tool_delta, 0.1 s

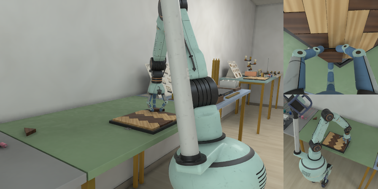R 85 294 1246, 0 100 5, -92 -2 39, 46, tips 0 -29 145, 24 10 145, -33 19 147. Base. Camera 1130, 0 17 99, 100 -2 0

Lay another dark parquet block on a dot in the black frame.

R502500500500500500485t500504499i492501498m513492496 B500500500
